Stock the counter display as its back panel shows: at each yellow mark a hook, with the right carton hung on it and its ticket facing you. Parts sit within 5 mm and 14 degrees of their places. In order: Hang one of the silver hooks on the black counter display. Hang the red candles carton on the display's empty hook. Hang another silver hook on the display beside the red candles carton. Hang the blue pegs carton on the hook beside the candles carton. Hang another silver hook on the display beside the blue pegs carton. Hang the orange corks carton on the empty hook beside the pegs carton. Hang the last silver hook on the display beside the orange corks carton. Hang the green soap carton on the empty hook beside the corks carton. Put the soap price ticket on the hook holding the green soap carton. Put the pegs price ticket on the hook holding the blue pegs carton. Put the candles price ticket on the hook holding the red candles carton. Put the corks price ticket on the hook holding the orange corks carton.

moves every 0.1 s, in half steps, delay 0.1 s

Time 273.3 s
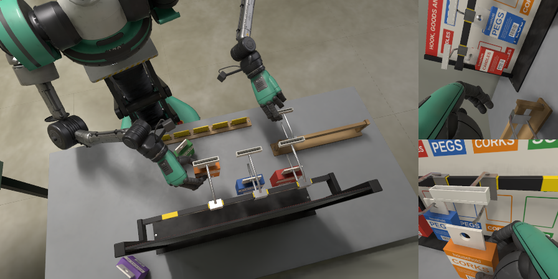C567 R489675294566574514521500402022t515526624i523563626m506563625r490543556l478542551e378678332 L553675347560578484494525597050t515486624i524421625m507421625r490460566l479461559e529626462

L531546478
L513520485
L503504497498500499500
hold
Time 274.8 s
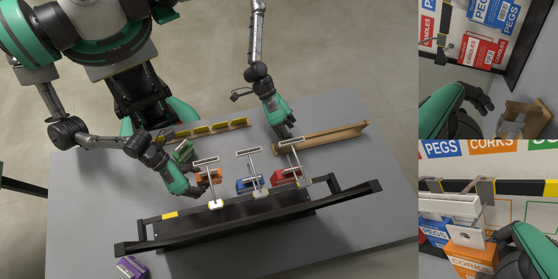C567 R491677286567573514522499402022t515526624i523563626m506563625r490543556l478542551e380676331 L563689332560578483494526597039t515481624i524427625m507427625r490460566l479461559e534631446

R509500457e505474476 L531540474501500498500t500496500i500504500m500505500
R507502462e498470472 L529542494t500496500i500504500m500505500
R504506466e498476479 L525536501t500495500i500504500m500505500
R502504480 L515522504t500495500i500504500m500505500
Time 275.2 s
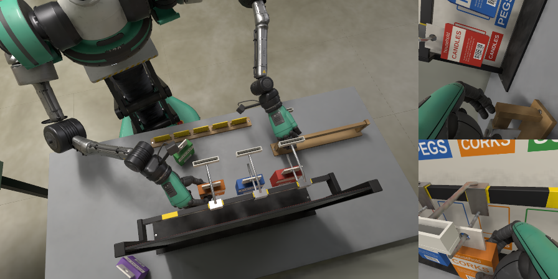C567 R493677279567573514522499402022t515526624i523563626m506563625r490543556l478542551e380672327 L568696329560578483494525597030t515476625i524432625m507433625r490460566l479461559e535633440

Lt500495500i500504500m500505500
Lt500495500i500504500m500505500
L500498500t500500499i500505500m500505500
R500500500 Lt500501500i500505500m500505500
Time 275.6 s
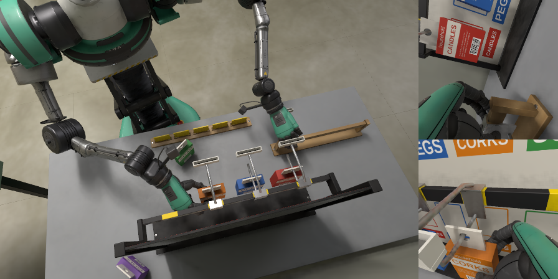C567 R493677277567573514522499402022t515526624i524563625m506563625r490543556l478542551e381671326 L570698329561578483494525597020t515472625i524437625m507439625r490460566l479461559e535634440

Li500505500m500501500
Li500505500
Rt500509498i500496499m500496499 Li500503500
R500502500t501500500i500500501m500499500 L500498500t500491498i499502499m499505498
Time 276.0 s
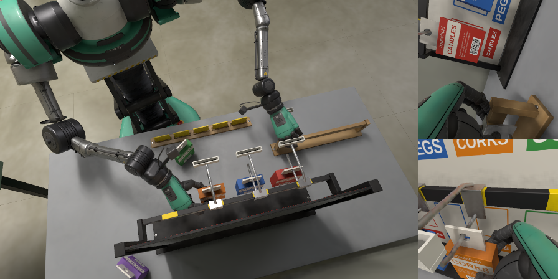C567 R493677277567573514522499402022t515526624i524563625m506563625r490543556l478542551e381671326 L570698329561578483495525597018t515474625i524441626m507440626r490460566l479461559e535634439

Rt500499500i500501500m500501500 Lt501485496i498505497m499508497r500500497l500499498
Rt500499500i500502500m500502500 L500498500t502480494i498508496m499509496l501500497
Rt499499499i500502499m500502499 Lt502482495r500500497l501499497
Rt499498500i500503500m500503500 Lm500509496r500500497l501499498
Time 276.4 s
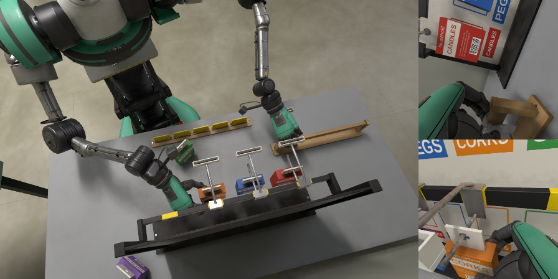C567 R493678277567573514522499402027t515523624i524565626m507565626r490543556l478542551e381671326 L570698329561578483495525597015t515471624i523441625m506442625r490460563l479461557e535634439

R484496499t500492500i500510500m500510500r500500503l500498503 L500484500t501483495r500500497l500500498
R454492495t500488500i500514500m500514500r500499504l500499503 L500464500r500500497l500500498
R428484504t500488500i500515500m500515500r500498507l501498506 L498444508
R419478528t500493500l501500504 L492436519t501482495i499508498r500499497l500499498
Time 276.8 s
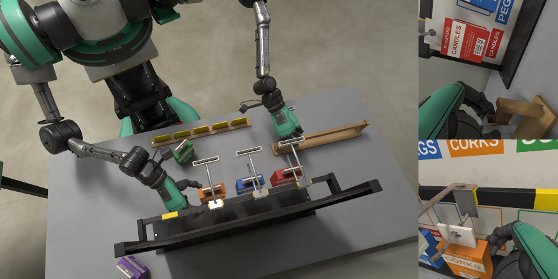C567 R488677276567573514522499402047t515514624i524577626m507577626r490542559l478541553e377672326 L570695329560578483494525597015t515472624i523442625m507442625r490460560l479460554e535633440

R425474557502496499500t500498500r499500504l500500503 L485448546
R435476581503492497500r500500502l500500502 L473470578502498501500
R449488583506484493500r500500502e428516517 L450480577m499507497r499499498l500499498
R460510565509474490500 L421470542501498502500
